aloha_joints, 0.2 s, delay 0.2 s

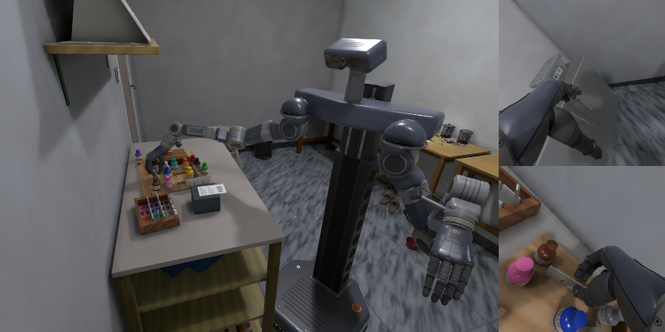R joints 72 71 -47 28 73 -62 -48, 474 -720 54, 7 -1 -100, 98 -20 7, 11, tips 15 34 124, 23 60 125, 6 61 125, -10 40 66, -22 39 59. L joints 99 37 -42 129 56 -99 -5, 341 418 172, 20 4 -98, -96 -17 -20, 96, tips 15 12 123, 21 -106 124, 4 -106 125, -13 -107 122, -28 -104 102. Torso joints 519. Base. Camera 975 439 680, -63 -64 -44, -72 69 3
[1.729, 0.645, -0.735, 2.244, 0.976, -1.734, -0.083, 1.00, 0.015, 0.012, 0.123, 0.021, -0.106, 0.124, 0.004, -0.106, 0.125, -0.013, -0.107, 0.122, -0.028, -0.104, 0.102, 1.264, 1.247, -0.816, 0.491, 1.279, -1.077, -0.841, 0.12, 0.015, 0.034, 0.124, 0.023, 0.060, 0.125, 0.006, 0.061, 0.125, -0.010, 0.040, 0.066, -0.022, 0.039, 0.059, 0.519, 0.000, 0.000, 0.000]

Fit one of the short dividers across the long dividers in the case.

[1.729, 0.645, -0.735, 2.244, 0.977, -1.734, -0.083, 1.00, 0.015, 0.012, 0.123, 0.021, -0.106, 0.124, 0.004, -0.106, 0.125, -0.013, -0.107, 0.122, -0.028, -0.104, 0.102, 1.261, 1.232, -0.812, 0.482, 1.277, -1.060, -0.856, 0.00, 0.015, 0.039, 0.124, 0.024, 0.052, 0.125, 0.006, 0.053, 0.125, -0.010, 0.040, 0.067, -0.021, 0.039, 0.059, 0.519, 0.000, 0.000, 0.000]
